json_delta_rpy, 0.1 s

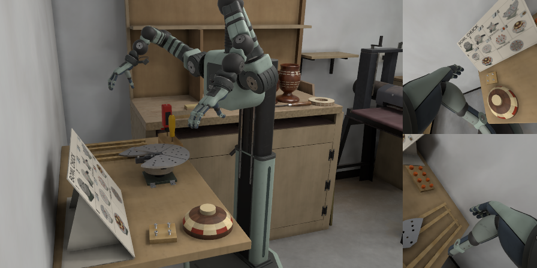R 416 -340 317, 1 -2 -100, 99 -12 1, 81, tips 13 -10 103, 18 89 104, 3 90 105, -11 90 102. L 416 352 318, -1 1 -100, -98 -18 0, 81, tips 13 31 88, 18 -110 90, 4 -111 90, -11 -111 88. Base. Camera 1048 1262 654, -53 -79 -32, -83 55 1

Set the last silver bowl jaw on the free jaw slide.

{"right": {"position": {"x": 0.4, "y": 5.3, "z": -14.7}, "rotation": {"roll": -0.1, "pitch": -0.4, "yaw": 4.4}}}
